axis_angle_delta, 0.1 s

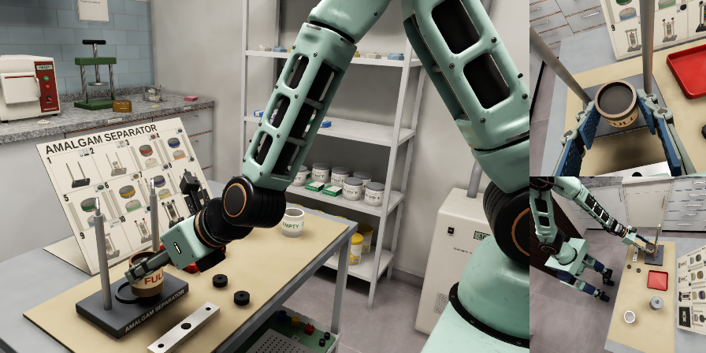R 550 204 109, 77 6 -64, 7 -100 0, 57. Base. Camera 25 579 502, 57 -75 -33, -79 -61 4

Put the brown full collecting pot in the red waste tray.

position: -2.2 -1.3 0.6; rotation: -0.43 -0.40 -0.81 0.3; gripper: 4.7
base: 0.0 0.0 0.0
